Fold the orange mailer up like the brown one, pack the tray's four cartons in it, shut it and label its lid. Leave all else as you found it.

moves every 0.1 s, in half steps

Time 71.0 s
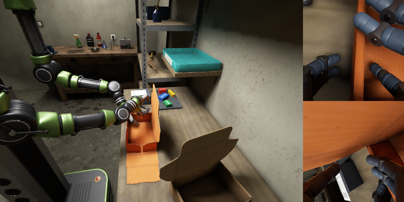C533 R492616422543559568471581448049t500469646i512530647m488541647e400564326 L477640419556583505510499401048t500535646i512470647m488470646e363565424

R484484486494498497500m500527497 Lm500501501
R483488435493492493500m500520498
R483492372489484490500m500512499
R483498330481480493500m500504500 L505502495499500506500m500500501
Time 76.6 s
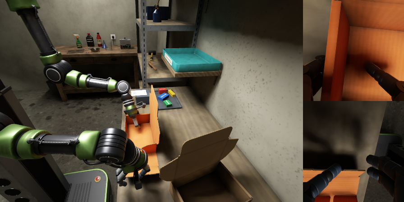C533 R482629323486599508406489467043t500470645i512530647m488530647e387565316 L480640410528595512517507402043t500529645i512468647m488468647e378565424

R491488539527502506500t500494501 Li500506499
R492494529520500505500 Lt500508502
Lm500506498
R497502508 Lt500508501i500506499
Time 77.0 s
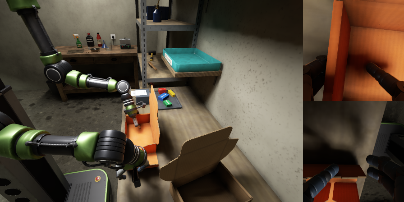C533 R481628327484597518406491466047t500466646i512530647m488530647e387565316 L480640410528595512517507402043t500530646i512470647m488470647e378565424

Lt500508501
Rt500499500
Rt500500499 Lm500505499
R498514502506500499500t500501500 Lt500508502
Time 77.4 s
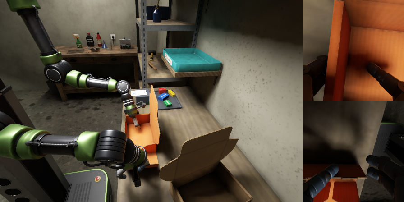C533 R481628328484597518406491466046t500466646i512530647m488530647e387565316 L480640410528595512517507402043t500531645i512470647m488470646e378565424

R497534506516502500500t500501500 Li500504499
R496550512520502499500t500501500
R496554516520502499500t500502500
R496550516516502498500
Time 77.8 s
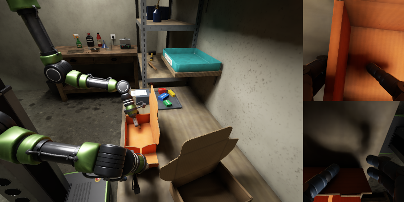C533 R480636330485594530406495467045t500468646i512530647m488530647e388565316 L480640410528595512517507402043t500531645i512470647m488470646e378565424

R496542518512502500500t500502500
R496530516510500499500 Lm500505500
R498516514508500499500 Lt500509502
R499496510508500497500
